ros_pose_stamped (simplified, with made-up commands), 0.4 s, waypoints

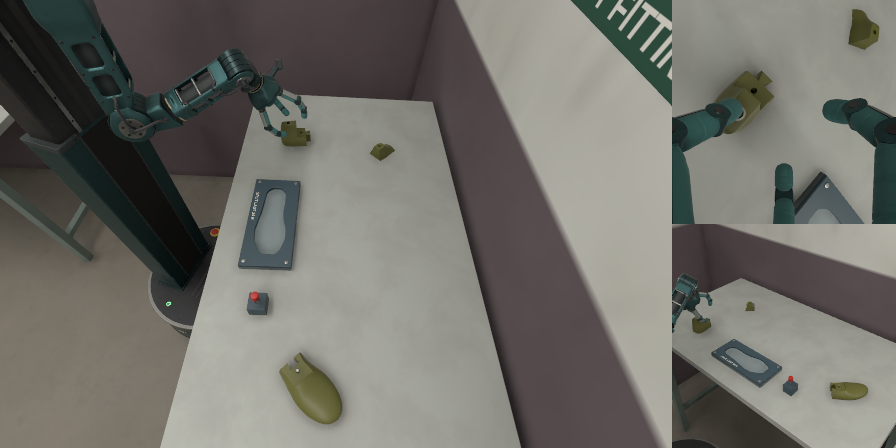R 345 266 118, 50 26 -83, 64 -76 14, 78, tips 0 -50 153, 40 23 153, -40 23 153. Base. Camera 692 -454 724, -14 55 -82, 95 31 4
pose: {position: {x: 0.3449, y: 0.2663, z: 0.1179}, orientation: {x: -0.891, y: -0.347, z: -0.292, w: 0.033}}
gripper: {position: 0.0785}
thumb: {thumb_x: 0.0000, thumb_y: -0.0495, thumb_z: 0.1529}
index: {index_x: 0.0404, index_y: 0.0234, index_z: 0.1529}
middle: {middle_x: -0.0402, middle_y: 0.0232, middle_z: 0.1529}
base: {forward: 0.0000, left: 0.0000, turn_left: 0.000}

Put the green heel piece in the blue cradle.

pose: {position: {x: 0.3199, y: 0.2985, z: 0.1048}, orientation: {x: -0.854, y: -0.447, z: -0.267, w: -0.009}}
gripper: {position: 0.0698}
thumb: {thumb_x: 0.0000, thumb_y: -0.0453, thumb_z: 0.1529}
index: {index_x: 0.0396, index_y: 0.0222, index_z: 0.1529}
middle: {middle_x: -0.0395, middle_y: 0.0222, middle_z: 0.1528}
